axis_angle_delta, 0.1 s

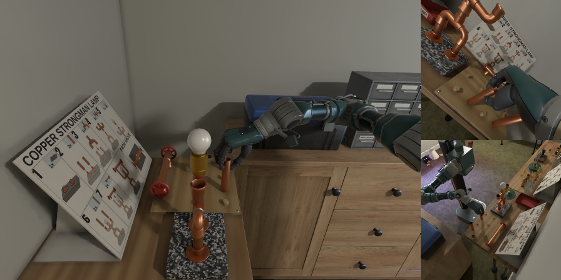R 466 -354 919, 32 -9 -94, 94 13 30, 16, tips 14 28 124, 20 60 125, 4 59 124, -10 40 66, -21 39 60. Base. Camera 592 259 1327, -11 -88 -46, -99 11 3

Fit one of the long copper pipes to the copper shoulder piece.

position: 0.0 0.0 0.0; rotation: 0.08 -0.99 0.06 0.1; gripper: 0.1; thumb: 0.3 1.7 -0.5; index: -0.1 -1.2 -0.5; middle: 0.0 -0.1 -0.1; ring: 0.0 0.0 0.0; little: 0.0 0.0 0.0
base: 0.0 0.0 0.0
